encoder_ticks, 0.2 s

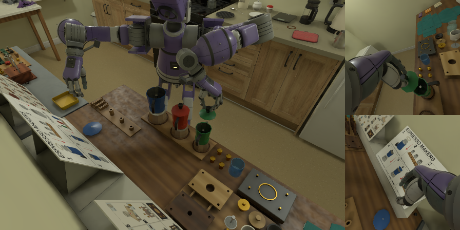R joints 129 84 -79 120 81 -80 36, 459 -339 305, -1 -1 -100, 100 0 -1, 34, tips 15 23 124, 23 72 126, 6 72 125, -10 40 66. L joints 152 32 -117 111 99 -107 152, 456 189 267, -1 0 -100, -11 -99 0, 16, tips 15 -29 124, 24 -59 125, 6 -62 125, -10 -44 56. Torso joints 418. Base. Camera 1098 120 832, -71 -9 -70, -12 99 0
3519,3003,1150,3414,2968,1139,2463,34,15,23,124,23,72,126,6,72,125,-10,40,66,3778,2415,713,3315,3170,828,3777,16,15,-29,124,24,-59,125,6,-62,125,-10,-44,56,418,0,0,2048

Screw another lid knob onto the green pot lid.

3519,3003,1150,3415,2968,1140,2464,34,14,22,124,23,72,126,6,72,125,-10,41,65,3778,2415,713,3315,3170,828,3777,1,18,-43,121,21,-48,121,6,-58,124,-10,-44,56,418,1,-1,2057
